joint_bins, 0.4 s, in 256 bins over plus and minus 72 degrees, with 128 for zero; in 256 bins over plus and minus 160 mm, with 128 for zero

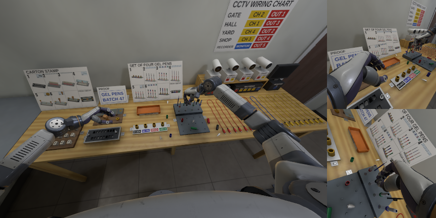R joints 47 43 -45 84 66 -62 -11, 635 -239 122, 0 1 -100, 79 61 0, 0, tips 14 39 124, 24 55 126, 7 52 125, -10 41 61, -21 39 55. L joints 15 60 -26 99 118 -35 -19, 532 241 154, 3 -73 -68, -92 25 -30, 24, tips 15 -27 124, 21 -66 126, 4 -66 126, -12 -67 122, -27 -69 109. Torso joints 726. Base. Head -7 49. Camera 128 -9 655, 66 -8 -75, -12 -99 0

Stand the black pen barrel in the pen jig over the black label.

144 117 127 123 126 115 135 0 128 128 128 128 128 128 128 128 128 128 128 128 128 128 128 128 128 128 128 128 128 128 64 128 128 128 128 128 128 128 128 128 128 128 128 128 128 128 128 128 128 128 128 128
